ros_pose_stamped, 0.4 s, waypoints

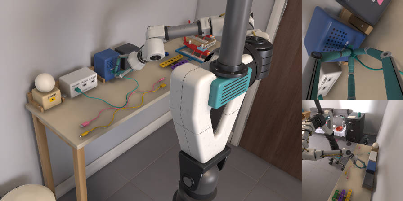R 712 -231 51, 72 11 -69, -68 -9 -73, 8, tips 0 -11 200, 10 3 199, -10 1 199. Base. Camera -318 578 831, 56 -59 -58, -68 -73 8
pose: {position: {x: 0.7117, y: -0.2310, z: 0.0514}, orientation: {x: -0.694, y: 0.601, z: -0.256, w: 0.303}}
gripper: {position: 0.0084}
thumb: {thumb_x: 0.0000, thumb_y: -0.0109, thumb_z: 0.1995}
index: {index_x: 0.0102, index_y: 0.0026, index_z: 0.1987}
middle: {middle_x: -0.0103, middle_y: 0.0014, middle_z: 0.1988}
base: {forward: 0.0000, left: 0.0000, turn_left: 0.000}

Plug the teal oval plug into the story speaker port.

pose: {position: {x: 0.7247, y: -0.2304, z: 0.0509}, orientation: {x: -0.683, y: 0.591, z: -0.278, w: 0.328}}
gripper: {position: 0.0000}
thumb: {thumb_x: 0.0000, thumb_y: -0.0114, thumb_z: 0.1994}
index: {index_x: -0.0064, index_y: -0.0013, index_z: 0.1931}
middle: {middle_x: 0.0059, middle_y: -0.0011, middle_z: 0.1930}
base: {forward: 0.0000, left: -0.0001, turn_left: 0.000}
